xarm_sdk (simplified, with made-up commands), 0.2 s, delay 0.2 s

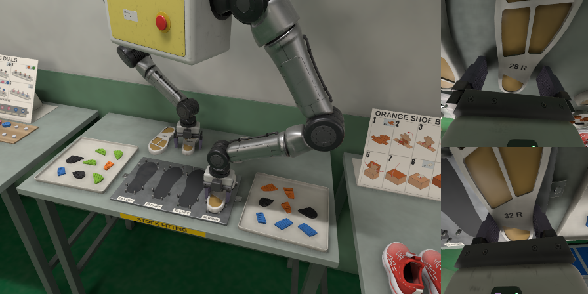R 23 -174 30, 0 0 -100, 36 -93 -1, 61. L 226 122 18, 0 0 -100, 52 -86 0, 94. Base. Camera -656 -601 767, 70 44 -55, 56 -83 5
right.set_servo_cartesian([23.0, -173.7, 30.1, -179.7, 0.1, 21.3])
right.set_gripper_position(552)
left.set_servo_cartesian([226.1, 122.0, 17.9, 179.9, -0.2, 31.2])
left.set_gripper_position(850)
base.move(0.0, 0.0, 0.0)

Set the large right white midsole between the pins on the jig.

right.set_servo_cartesian([23.4, -173.5, 24.8, -179.7, 0.1, 21.3])
right.set_gripper_position(661)
left.set_servo_cartesian([226.2, 122.0, 15.8, 180.0, -0.1, 31.1])
left.set_gripper_position(488)
base.move(0.1, -0.2, 0.0)
